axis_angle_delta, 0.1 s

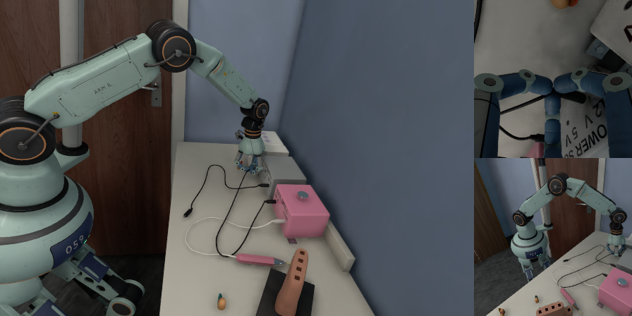R 442 424 34, 8 3 -100, 96 26 9, 5, tips 0 -9 132, 10 4 132, -10 5 132. Base. Camera 499 -450 554, -11 87 -47, 97 19 12

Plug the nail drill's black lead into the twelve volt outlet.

position: 0.8 0.4 0.0; rotation: -0.01 -0.19 0.98 0.3; gripper: 0.0; thumb: 0.0 0.2 -0.1; index: -0.3 -0.1 -0.2; middle: 0.3 -0.1 -0.2
base: 0.0 0.0 0.0
